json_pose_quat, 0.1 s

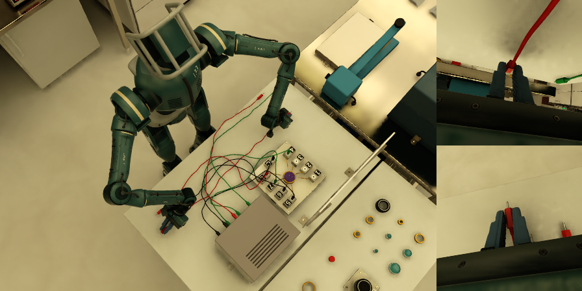R 402 -417 39, 1 -74 -68, -100 -2 0, 12. L 401 376 36, 1 72 -69, -100 -1 -2, 12. Base. Camera 786 -447 1783, -27 25 -93, 69 72 -1
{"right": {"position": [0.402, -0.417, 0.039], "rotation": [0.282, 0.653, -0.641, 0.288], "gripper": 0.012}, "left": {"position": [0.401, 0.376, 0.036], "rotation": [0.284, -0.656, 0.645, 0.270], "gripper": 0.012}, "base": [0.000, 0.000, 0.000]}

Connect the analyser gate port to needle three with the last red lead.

{"right": {"position": [0.407, -0.393, 0.084], "rotation": [0.266, 0.688, -0.602, 0.305], "gripper": 0.000}, "left": {"position": [0.410, 0.361, 0.075], "rotation": [0.245, -0.694, 0.642, 0.216], "gripper": 0.000}}
